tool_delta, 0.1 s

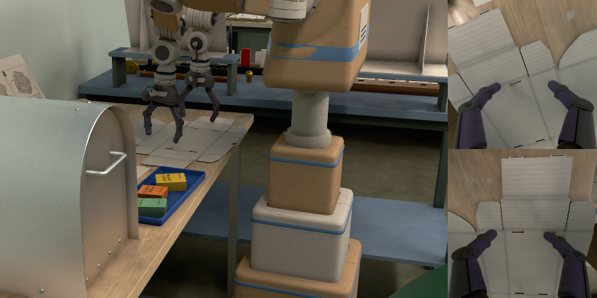R -70 536 1836, -2 100 7, 94 4 -35, 82, tips 0 -53 146, 0 46 147. L -162 537 1640, -5 100 -2, -82 -3 58, 83, tips 0 53 146, 0 -46 147. Base. Camera 580, 1 33 94, 100 -2 0

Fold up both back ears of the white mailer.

R505485499503502488484t500508500i500490500 L510509499497504505484t500492500i500510500
